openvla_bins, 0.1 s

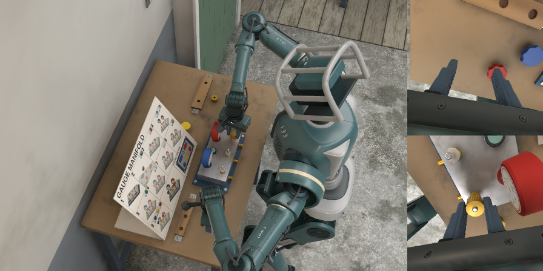R 115 -7 2009, 2 54 84, -89 -37 26, 27. L 25 302 1846, 1 53 85, 22 -83 52, 56. Base. Camera 1784, -1 -53 -85

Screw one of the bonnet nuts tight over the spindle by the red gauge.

128 129 130 128 128 128 0 128 128 128 128 128 128 129 128 128 128
